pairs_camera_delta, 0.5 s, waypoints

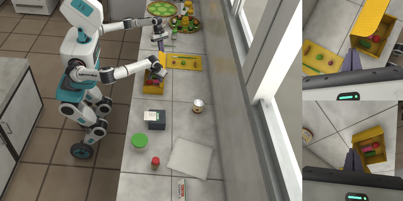R 68 -140 1865, 21 38 90, -80 -46 38, 2. L 86 -349 2060, 17 89 41, -87 34 -37, 2. Base. Camera 1434, 5 -68 -73

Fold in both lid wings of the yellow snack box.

R: position x=-27 y=-22 z=+25 rotation rx=-0.3 ry=+34.7 rz=+31.3 grip=-2 | L: position x=-31 y=+23 z=-18 rotation rx=-0.3 ry=-29.3 rz=-36.1 grip=-2 | base forward=+0 left=+0 turn_left=+0.0
